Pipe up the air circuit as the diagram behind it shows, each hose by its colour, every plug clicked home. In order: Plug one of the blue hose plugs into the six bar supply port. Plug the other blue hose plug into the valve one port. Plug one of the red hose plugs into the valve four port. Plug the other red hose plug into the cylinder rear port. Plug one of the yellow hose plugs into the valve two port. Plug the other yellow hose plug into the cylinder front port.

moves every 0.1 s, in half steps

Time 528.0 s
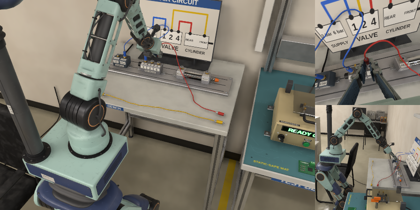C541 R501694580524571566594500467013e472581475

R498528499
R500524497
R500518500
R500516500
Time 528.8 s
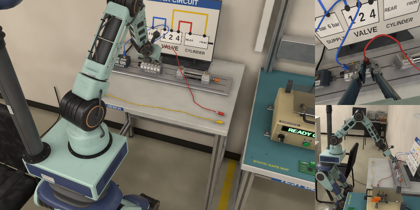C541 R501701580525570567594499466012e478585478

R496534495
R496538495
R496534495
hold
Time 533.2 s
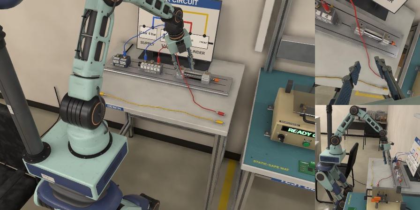C541 R534686536525596512593473527048e464576472

R556506452467480488500
R555510454468482489500
R554512455468482489500
R555514454468480489500
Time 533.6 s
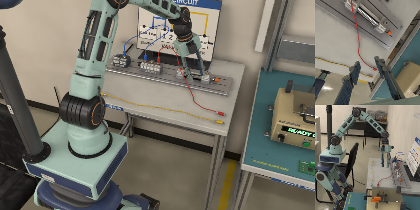C541 R546688525532595493585475546048e467580477

R555518456468480489500
R555522454468480489500
R554526458470480487500
R551530458470480487500
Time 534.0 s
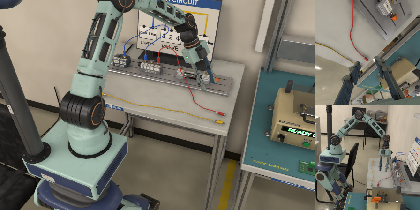C541 R557693515541588477575482563048e471587484

R550536460468480489500e502542544
R545542464468480489500
R541550468470478487500
R535556474471480488500
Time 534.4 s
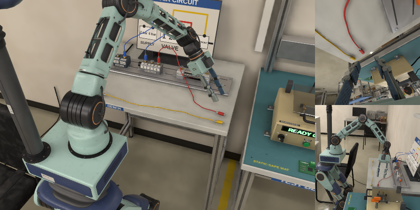C541 R568702507552578464563493577048e472597493

R523560482477486490500
R513558490485490494500
R505532496
R501510498
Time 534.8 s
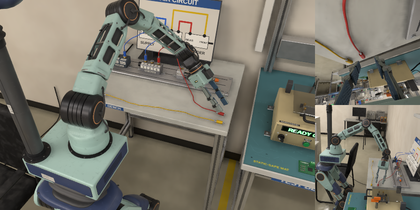C541 R571713504558571459557500582048e472607501

hold
hold
R498504493500496500486
R495510486500490500500
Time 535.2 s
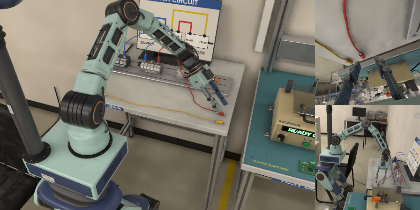C541 R571714504559571460556500583046e471607501

R495512484500488500500
R495512486500490500489
R496516492500494500500
R498520496500498500494
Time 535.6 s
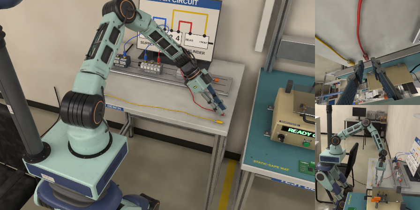C541 R570717501561571465550500587025e469606501

R498520499
R500514500
hold
hold
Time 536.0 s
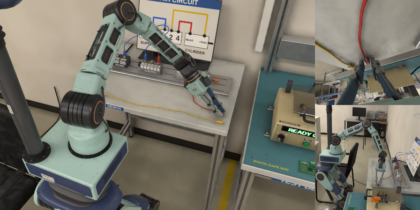C541 R570720501562571465550500587022e469608502

R500504500500500500490
R500504500500500500490
R500502500500500500483
hold
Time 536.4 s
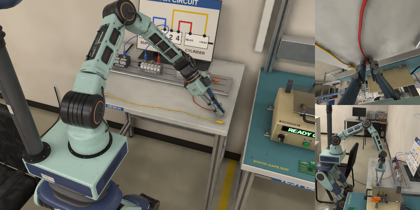C541 R570720501562570465550500587013e469609503

hold
hold
hold
hold
R494478508502502501500
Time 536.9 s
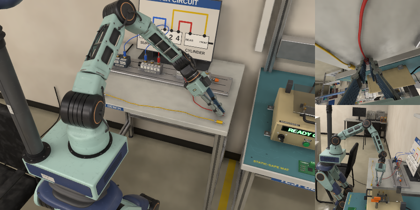C541 R570719501562570465550500587012e469609503

R488450516505504504500
R482426524515510506500
R480414530524516511500
R478410536529520512500
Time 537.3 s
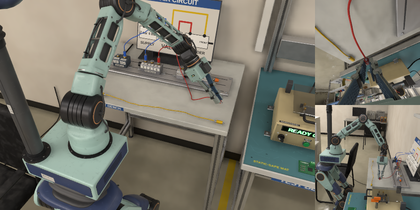C541 R566703507555578470557491582012e469596494

R477412540529522512500
R478414543529522512500
R478416543529520514500
R475416546530520513500
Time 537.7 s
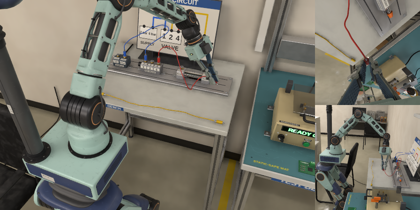C541 R561684516544588480570480569012e470584481

R474418548529520512500
R474418551529520512500
R473420552530520513500
R473422552530520513500
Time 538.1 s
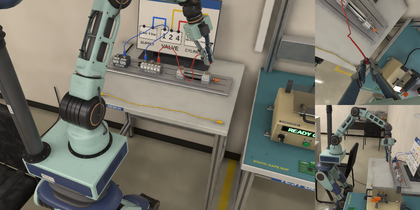C541 R555666527535594495581473552012e469578473

R472424554529520512500
R472426557529520512500
R473428560530520513500
R472432561529520512500e494496495
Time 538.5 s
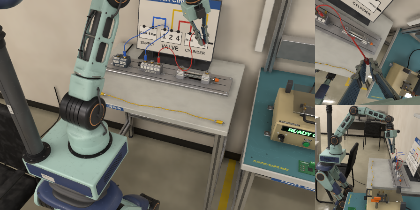C541 R549650539527596511590471532012e469576470

R469436564529520512500e491498498
R467440570529520512500
R467444570532520511500
R465458576532520511500
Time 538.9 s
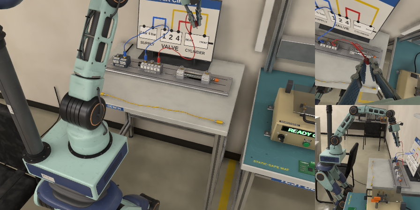C541 R542637554522593528596474511012e467576470

R464476581530520510500
R465512579529520512500
R470546570529520512500
R478574549530520510500
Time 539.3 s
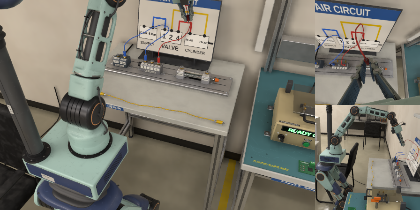C541 R535642571520587544598481492012e466576472

R486590529532520511500
R490600510532520511500
R493604500530520510500
R493604492528520509500
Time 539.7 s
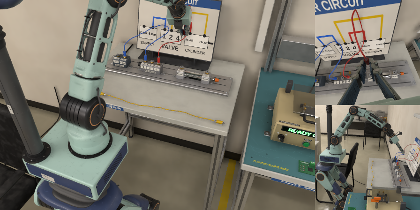C541 R532663574522576561596493474012e467575469

R495606486526518509500e558510479
R496608479515512506500
R495608476
R494590478
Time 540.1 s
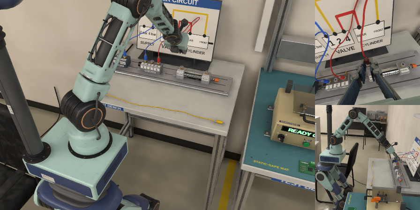C541 R531686571524571566594499467012e483580464

R493570482
R494536488
R495512496
R498502499499500502500
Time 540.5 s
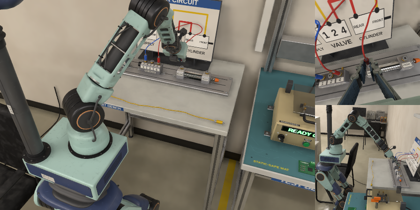C541 R530692569524571567594500467012e496586460

hold
hold
R500510500
R501522498
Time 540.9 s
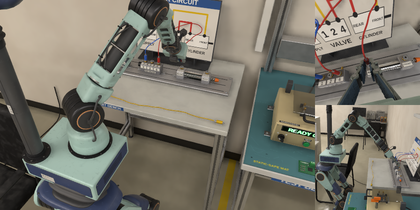C541 R530694569524571566594500467012e496586460

R503526500
R503522500e534524491
R499516502e529520492
R500514500e519516494
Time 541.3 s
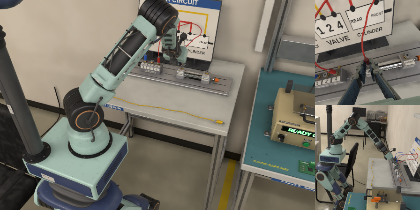C541 R531698569523571566594500467012e502590459

R498516499e515514496
R498518496e518516496
R497524498e518518499
R496528495499500502500e517518500
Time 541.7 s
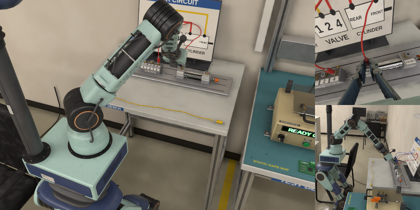C541 R531700569525570568594499467012e506594458

R496532495e515518504
R495536494e510516507
R495538494
hold
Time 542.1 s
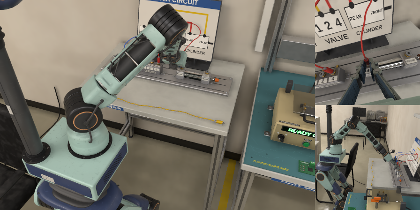C541 R531701569525568569594499466012e509597456

R495524496
R497516498
R497510500
R497504500
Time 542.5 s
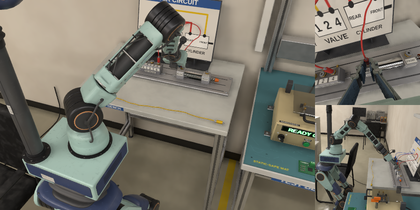C541 R531701569524570567594500466012e507595457

R497502500
hold
hold
R497500500
R497496500
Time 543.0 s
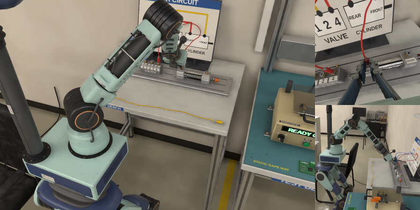C541 R531701569524570567594500466012e505594459

hold
hold
hold
R497494500
hold
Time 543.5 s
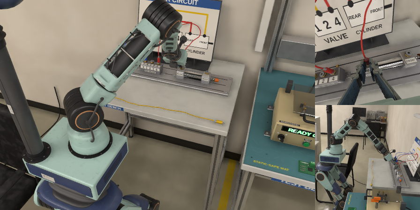C541 R531701569524571566594500466012e505593459

hold
hold
hold
R500498500
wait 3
